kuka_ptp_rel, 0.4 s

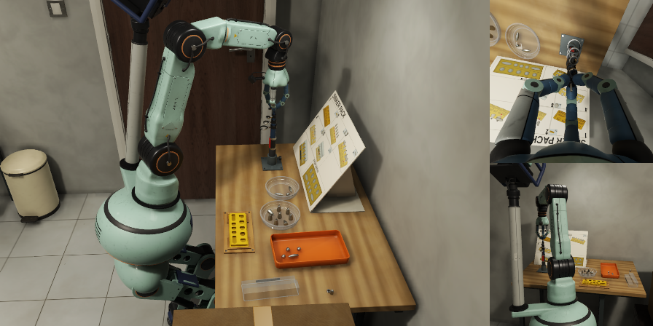R joints -12 1 94 -2 75 -41, 410 83 261, 0 0 -100, 59 81 0, 5, tips 0 -11 145, 10 5 146, -8 6 145. Torso joints 161. Base. Camera -214 -1216 987, 30 77 -56, 93 -36 0

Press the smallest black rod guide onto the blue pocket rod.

PTP_REL {A1 0.07, A2 0.23, A3 1.21, A4 0.00, A5 -1.44, A6 -0.02}
GRIP(10.3)
